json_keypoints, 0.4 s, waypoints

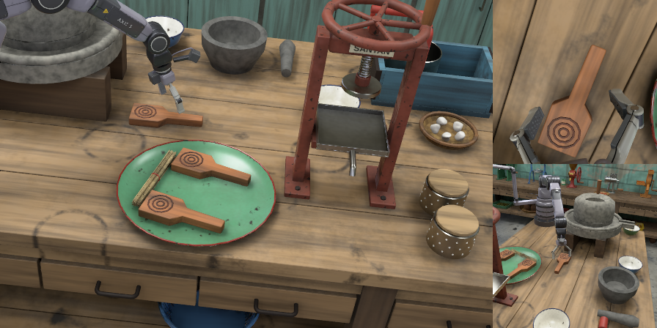R 621 -157 60, 24 -5 -97, -14 -99 1, 84. Camera -278 -1336 1078, 55 55 -63, 75 -65 9
{"arm": {"points": [591.6, -151.0, 176.5, 628.4, -104.9, 59.7, 613.4, -208.2, 60.8]}}

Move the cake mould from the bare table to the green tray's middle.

{"arm": {"points": [594.2, -139.2, 172.2, 654.3, -121.3, 57.4, 591.8, -204.9, 59.1]}}
